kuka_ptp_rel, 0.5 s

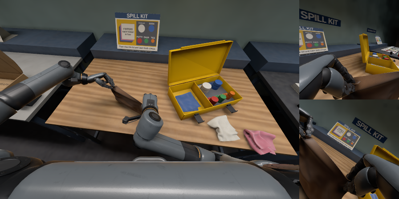R joints 10 18 -67 129 -38 -94 71, 411 18 198, 35 8 -93, 93 -12 34, 0, tips 15 38 124, 24 49 124, 6 48 124, -14 43 56. L joints 30 75 -37 92 144 -52 -31, 544 233 199, -25 -69 -69, -82 53 -23, 0, tips 16 -37 124, 24 -48 124, 6 -48 125, -14 -42 56. Torso joints 716. Base. Head 0 55. Camera 122 0 660, 57 0 -82, 0 -100 0

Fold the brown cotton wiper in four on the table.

R: PTP_REL {A1 -3.36, A2 -1.63, A3 -6.21, A4 -4.20, A5 -3.68, A6 -0.44, A7 4.86}
L: PTP_REL {A1 -12.63, A2 -0.79, A3 8.26, A4 1.40, A5 -1.05, A6 -1.16, A7 -6.10}
